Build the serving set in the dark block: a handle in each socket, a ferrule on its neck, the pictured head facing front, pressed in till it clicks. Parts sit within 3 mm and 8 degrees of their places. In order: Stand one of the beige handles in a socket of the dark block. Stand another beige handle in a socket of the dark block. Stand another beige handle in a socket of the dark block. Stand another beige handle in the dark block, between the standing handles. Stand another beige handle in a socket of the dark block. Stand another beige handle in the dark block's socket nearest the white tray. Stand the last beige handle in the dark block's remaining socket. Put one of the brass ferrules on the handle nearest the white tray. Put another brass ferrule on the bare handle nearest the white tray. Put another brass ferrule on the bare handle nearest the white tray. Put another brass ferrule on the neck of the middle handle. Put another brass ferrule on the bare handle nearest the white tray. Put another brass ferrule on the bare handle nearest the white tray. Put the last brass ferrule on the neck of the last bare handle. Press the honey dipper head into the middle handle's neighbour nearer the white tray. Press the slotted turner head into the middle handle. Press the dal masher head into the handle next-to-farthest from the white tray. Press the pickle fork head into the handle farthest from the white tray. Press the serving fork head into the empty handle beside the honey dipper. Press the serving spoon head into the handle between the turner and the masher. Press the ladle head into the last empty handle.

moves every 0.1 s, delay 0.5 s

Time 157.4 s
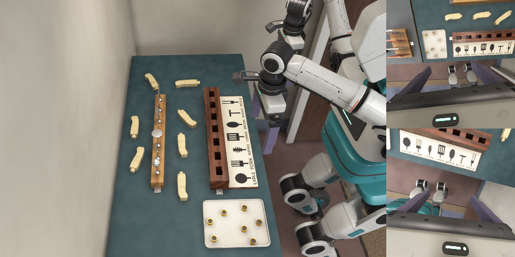C549 R584715504500600500488500599128e626654566 L550696415500600500488500599128e613646378

hold
B505500494
B519500481
B534499466
L496502501 B542498458
R499501501 B540498459
B529499471
R502499500 B513500488
R501499499 L502499498 B510500500
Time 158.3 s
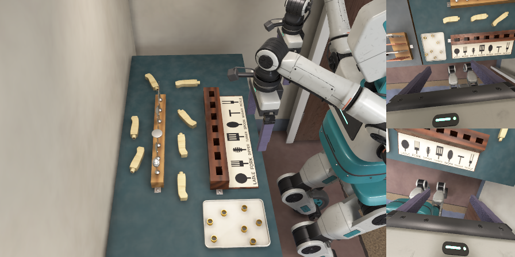C549 R578715509500600500495500600128e625654567 L537696422500600500495500600128e602645380

B521500506
L498501500 B538500508
R496502500 B550501509
B556501510
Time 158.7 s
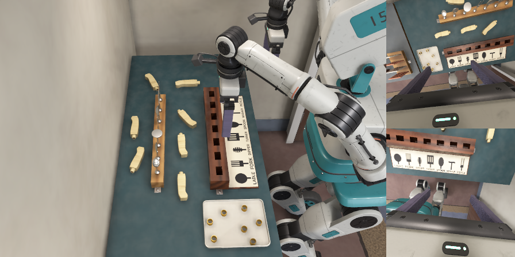C549 R571715514500600500502500600128e622655570 L524696430500600500502500600128e582646385

B555501510
B549500509
B538500507
B523500504
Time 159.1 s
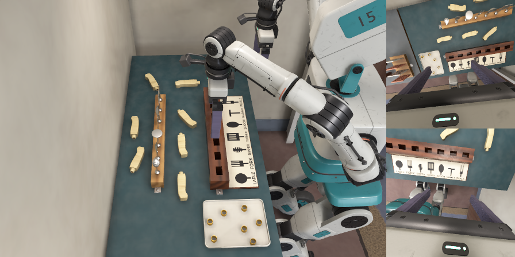C549 R553715512500600500500500600128e605655569 L508696427500600500500500600128e570646384

B508500501
hold
hold
hold
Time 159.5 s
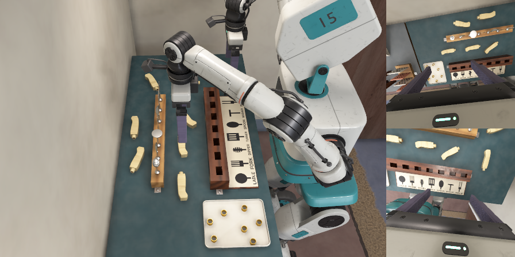C549 R531715510500600500497500600128e581654568 L489696424500600500497500600128e550646382

hold
hold
hold
R500505516500500500460
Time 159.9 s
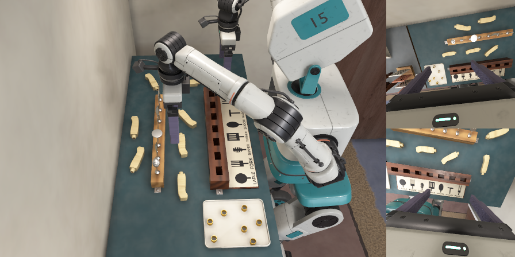C549 R531715510500600500497500600128e578654568 L489696424500600500497500600128e548646382

R499509533500500500460
R499513547500500500460
R499515553500499500460
R499517556501499500460
R499516555501500500460
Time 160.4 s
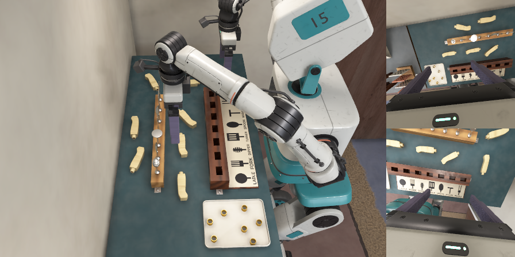C549 R531715512500600500497500600128e579656570 L489696424500600500497500600128e548646382

R499513541501500500479
R498509525502500501500
R497506517
R497506516501500501500
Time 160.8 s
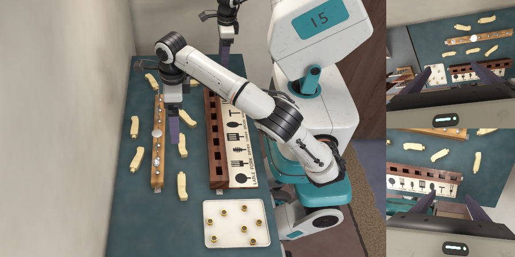C549 R531721531500600499496501600076e584676584 L488696424500600500497500600128e548646382

R498507517e503516503
R498507517501500502500e507511502
R497506515501500503500e511508502
R495507511500499503500e510504501
